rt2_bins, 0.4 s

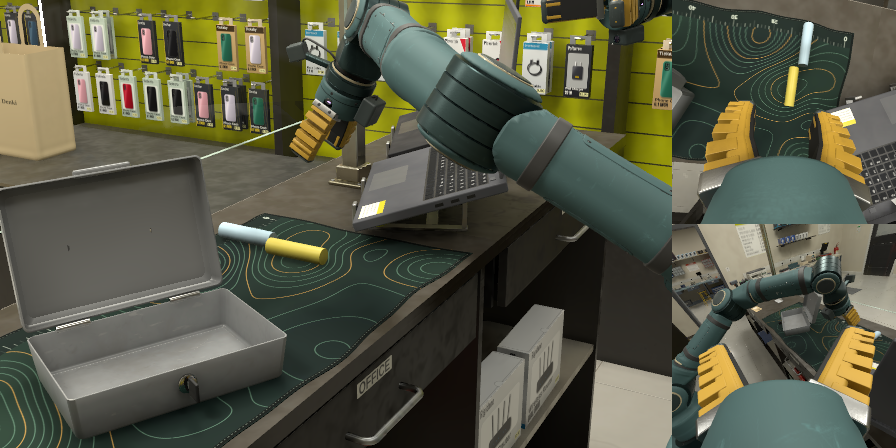R 398 -127 372, 49 86 -11, 87 -50 -5, 87. L 705 17 196, 48 0 -88, -1 -100 0, 56. Camera 47 1029 504, 50 -80 -33, -85 -52 -2

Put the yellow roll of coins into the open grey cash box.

0 128 128 128 128 128 128 1 160 111 72 127 137 128 95
